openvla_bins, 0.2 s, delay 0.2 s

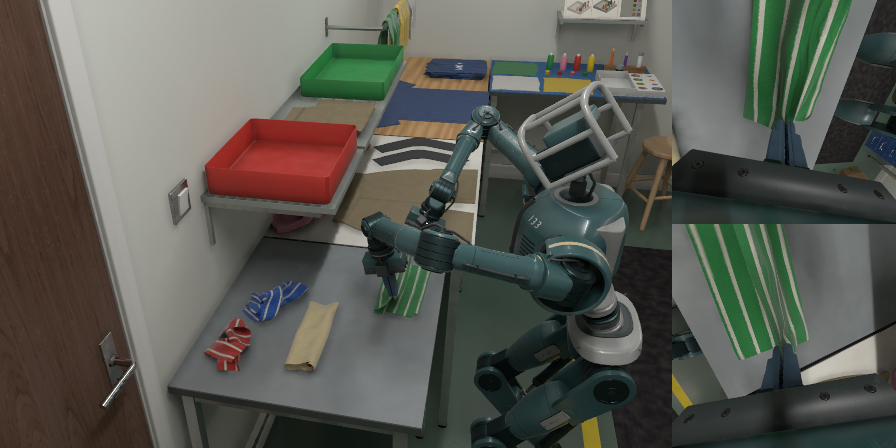R 231 72 1879, -36 80 48, -90 -44 6, 2. L 156 184 1697, 25 86 44, 93 -9 -36, 2. Base. Camera 1095, -3 -86 -51

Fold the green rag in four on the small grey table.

138 134 128 128 125 132 1 135 134 129 125 131 123 7 128 128 128
